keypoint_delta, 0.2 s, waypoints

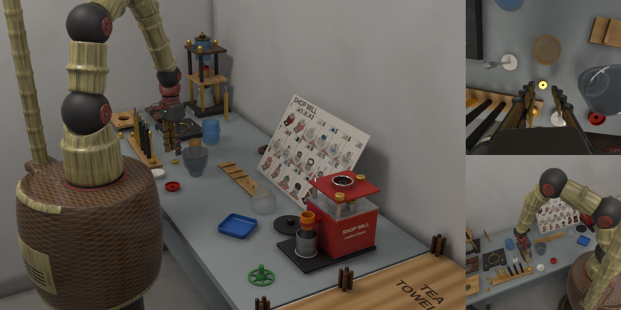R -231 843 1839, 0 100 -1, 62 -1 -79, 38. Camera 907, -1 43 90, 100 2 0

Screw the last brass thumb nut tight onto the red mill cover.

R501502499499501501499501500
